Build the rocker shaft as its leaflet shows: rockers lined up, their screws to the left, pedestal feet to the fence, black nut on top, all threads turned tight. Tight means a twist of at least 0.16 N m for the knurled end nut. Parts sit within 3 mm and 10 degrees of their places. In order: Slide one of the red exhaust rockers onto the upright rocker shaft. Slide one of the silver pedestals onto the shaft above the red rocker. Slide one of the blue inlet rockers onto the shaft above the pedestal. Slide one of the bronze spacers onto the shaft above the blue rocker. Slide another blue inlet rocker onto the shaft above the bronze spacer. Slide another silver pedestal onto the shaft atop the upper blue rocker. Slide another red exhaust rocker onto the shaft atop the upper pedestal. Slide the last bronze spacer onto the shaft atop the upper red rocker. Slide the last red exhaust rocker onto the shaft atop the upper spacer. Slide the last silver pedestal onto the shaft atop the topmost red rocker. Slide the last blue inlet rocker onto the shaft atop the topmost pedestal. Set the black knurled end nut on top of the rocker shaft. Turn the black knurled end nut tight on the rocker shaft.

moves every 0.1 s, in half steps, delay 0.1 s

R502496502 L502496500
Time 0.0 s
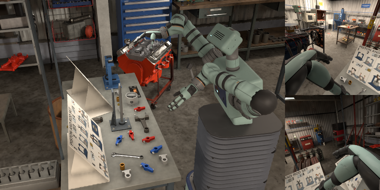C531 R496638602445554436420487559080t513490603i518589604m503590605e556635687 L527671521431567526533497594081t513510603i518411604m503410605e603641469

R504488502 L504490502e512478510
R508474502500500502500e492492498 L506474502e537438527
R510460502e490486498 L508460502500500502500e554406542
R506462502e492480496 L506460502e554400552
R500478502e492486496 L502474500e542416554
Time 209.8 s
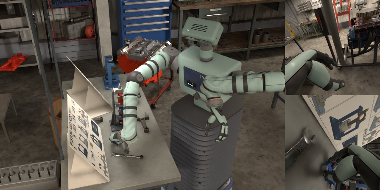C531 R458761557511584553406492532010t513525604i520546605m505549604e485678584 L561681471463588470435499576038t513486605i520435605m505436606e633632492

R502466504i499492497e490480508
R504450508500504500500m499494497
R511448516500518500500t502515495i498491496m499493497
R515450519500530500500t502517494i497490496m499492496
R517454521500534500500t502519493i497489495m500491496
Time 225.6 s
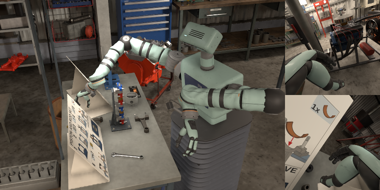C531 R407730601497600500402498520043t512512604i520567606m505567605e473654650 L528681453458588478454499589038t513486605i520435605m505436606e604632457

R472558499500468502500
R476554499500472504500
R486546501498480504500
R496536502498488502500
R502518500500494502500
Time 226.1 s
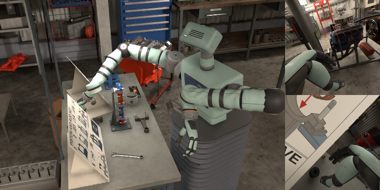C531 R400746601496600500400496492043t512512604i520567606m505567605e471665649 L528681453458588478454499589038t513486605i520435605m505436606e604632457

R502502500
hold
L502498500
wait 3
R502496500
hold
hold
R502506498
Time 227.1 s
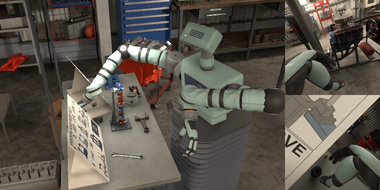C531 R400748601495600500401495489043t512512604i520567606m505567605e470666649 L528681453458588478454500589038t513486605i520435605m505436606e604632457

R500516496
R498526496
R500534498
R502536498
R500532500
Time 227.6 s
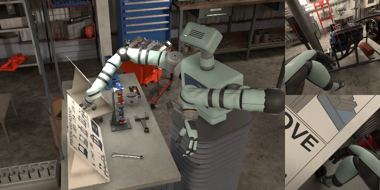C531 R399755600495600500401495489043t512512604i520567606m505567605e469671646 L528681453458588478454499589038t513486605i520435605m505436606e604632457

R502524500
R504516502
R502506500
hold
hold
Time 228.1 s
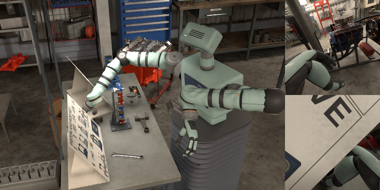C531 R399761599495600500401495489043t512512604i520567606m505567605e469675644 L528681453458588478454500589038t513486605i520435605m505436606e604632457

Rt500503500i500497500m500497500
Rt500505500i500495500m500495500
Ri500495500m500495500
Rt500505500i500494500m500495500
Rt500504500i500494500m500495500
Rt500504500i500494500m500495500
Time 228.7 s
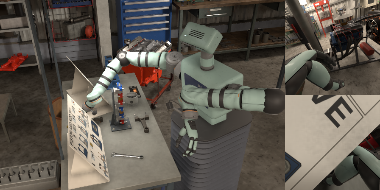C531 R399761599495600500401495489033t512516604i520562606m505562605e469675644 L528681453458588478454500589038t513486605i520435605m505436606e604632457

Rt500504500i500494500m500495500
Rt500504500i500494500m500495500
Rt500499500i500499500m500494500
Rt501503499i499497499m500498499
Rt501510498i499495498m500497498
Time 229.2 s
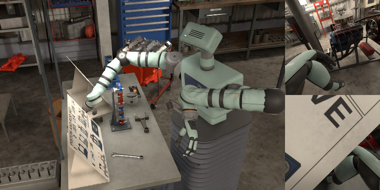C531 R399761599495600500401495489025t512518605i521556606m505556606e469675644 L528681453458588478454500589038t513486605i520435605m505436606e604632457

Rt502517496i499492498m500496497
R504492502t501517496m500495498
R504474502i499492498m500494498
R504450500500502500500i498491498
R516426499500508500500i498491497
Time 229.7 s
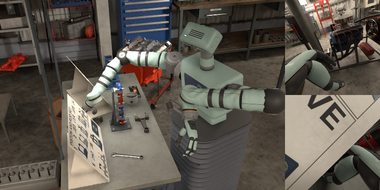C531 R399759600495600500401495490023t512520604i520556606m506555605e469674645 L528681453458588478454500589038t513486605i520435605m505436606e604632457

R530410501500514500500
R538402502500518500500
R542402502500520500500
R544404502500522500500
R546406502500522498500e521444513
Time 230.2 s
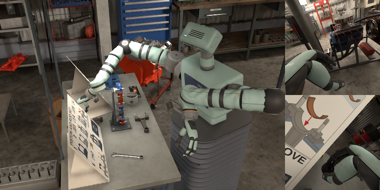C531 R406736600494600500400494503023t512520604i520555605m506555605e473659653 L528681453458588478454500589038t513486605i520435605m505436606e604632457

R548406502500522498500
R548406502502522498500
R552406502502520498500
R554410502502520498500
R558412504500522498500
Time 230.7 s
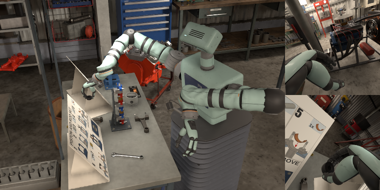C531 R419711601494600501403494523023t512520604i520555605m506555605e480645658 L528681453458588478454500589038t513486605i520435605m505436606e604632457

R562414504500522498500
R570422503502522498500
R578432503502522500500
R586446505502522500500
R592460506502522498500
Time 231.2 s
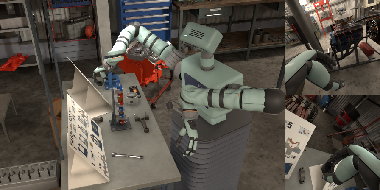C531 R438689601494600501410494542023t512520604i520555605m506555605e486636661 L528681453458588478454500589038t513486605i520435605m505436606e604632457

R590476506502520498500
R582488505502518498500
R566494503500514498500
R548498502500510498500
R526498501
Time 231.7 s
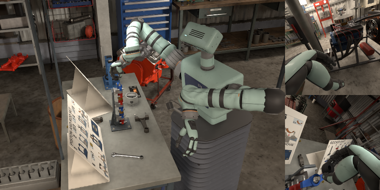C531 R460684603495600502418494557023t512520604i520555605m506555605e490631662 L528681453458588478454499589038t513486605i520435605m505436606e604631457

hold
R502498502
hold
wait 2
R502498500
R502502496
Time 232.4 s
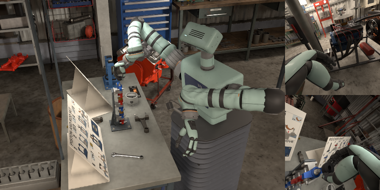C531 R463684603496600503419495559023t512520604i520555605m506555605e490631661 L528681453458588478454499589038t513486605i520435605m505436606e604632457

R500506494500500498500
R500506494
R500504494
R500504496
R502506500
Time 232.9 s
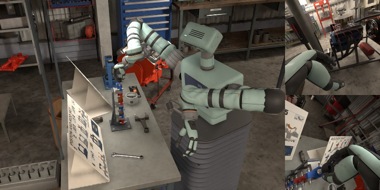C531 R463686601497600503419496559023t512520604i520555605m506555605e489631659 L528681453458588478454499589038t513486605i520435605m505436606e604632457

R502508502
R502508502
R502508500
R502508500
R502508502
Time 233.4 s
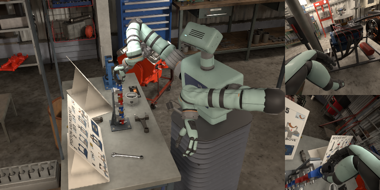C531 R463689601496600503419496559023t512520604i520555605m506555605e488632659 L528681453458588478454499589038t513486605i520435605m505436606e604632457

R502508502
R502496500
Rt503515497i499491498m499493498
hold
hold
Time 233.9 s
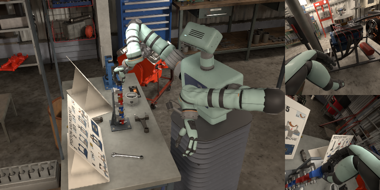C531 R462691601497600503419496559023t512520604i520556605m506556605e487632659 L528681453458588478454500589038t513486605i520435605m505436606e604632457

hold
hold
R502488500
R502480500
R502480502
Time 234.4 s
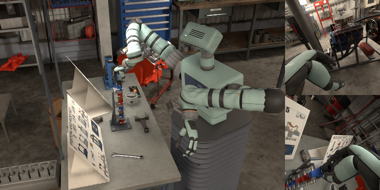C531 R462689601496600503419496559023t513520605i520556606m505555606e488632659 L528681453458588478454500589038t513486605i520435605m505436606e604632457

R504482502
R504484506
R504486510
R504488512
R504490510t500515496
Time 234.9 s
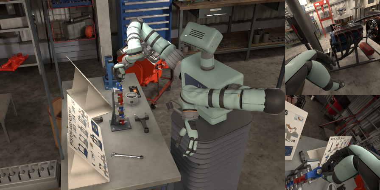C531 R463685602497600503419496559023t513520605i520556606m505555605e489631660 L528681453458588478454499589038t513486605i520435605m505436606e604632457

R504492506
hold
hold
R502498500
R502502498
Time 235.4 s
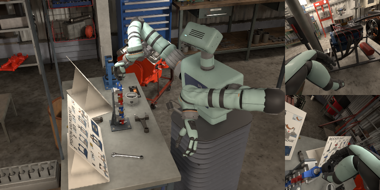C531 R463684603496600503419496559022t512520605i520556606m505555606e490631661 L528681453458588478454499589038t513486605i520435605m505436606e604632457

R500504496
R500504496
R500506494
R500506494498500498500
R500506496
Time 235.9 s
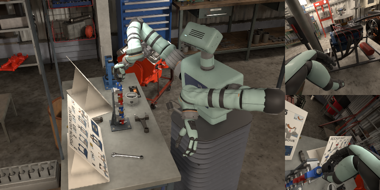C531 R463686602497600503419496559022t512520605i520556606m505555606e489631660 L528681453458588478454499589038t513486605i520435605m505436606e604632457

R500506500
R502508502
R502508502
R502508502
R502508502
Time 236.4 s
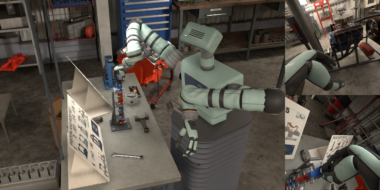C531 R463689601498600502419497559022t512520605i520556606m505555606e488632659 L528681453458588478454499589038t513486605i520435605m505436606e604632457

R502508502
R502508502
R504502500
R502496500
hold
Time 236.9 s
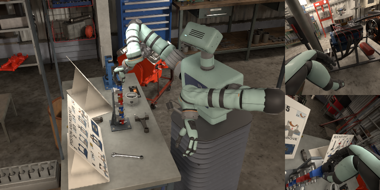C531 R463691601497600502419497559022t512521604i520556606m505556606e487633659 L528681453458588478454499589038t513486605i520435605m505436606e604631457

hold
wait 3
R504498500500516500500
R504498500500532500500
R502498500500538500500
R502498500500538500500
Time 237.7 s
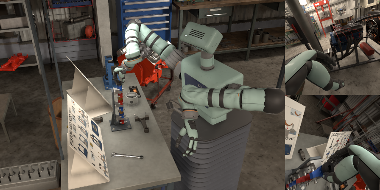C531 R462691601498600502427497568022t512521604i520556606m505556606e486632656 L528681453458588478454500589038t513486605i520435605m505436606e604631457

R504498500500538500500
R502498500502538500500
R502498500502538500500
R502498500500538500500
R502498502500538500500
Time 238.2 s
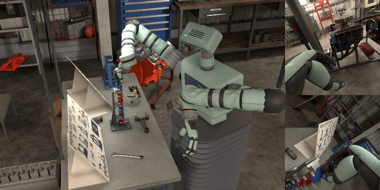C531 R462691601499600504457496590022t511521604i520556606m505556606e483630649 L528681453458588478454500589038t513486605i520435605m505436606e604632457

R502498502500534500500t502511497i499493498m500494498e495496480
R502498500500520502500t501504499i500498499m500498499
Rt500499500i500501500m500501500
R502498502500502500500t500499500i500501500m500501500
Rt500498500i500502500m500502500
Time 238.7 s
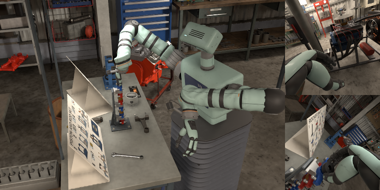C531 R463691601499600504480496598024t511520604i521557606m505557606e482630645 L528681453458588478454500589038t513486605i520435605m505436606e604632457

Rt500498500i500503500m500502500
Rt500496500i500504500m500504500
Rt501497500i500504500
Rt501500500
Ri500500499
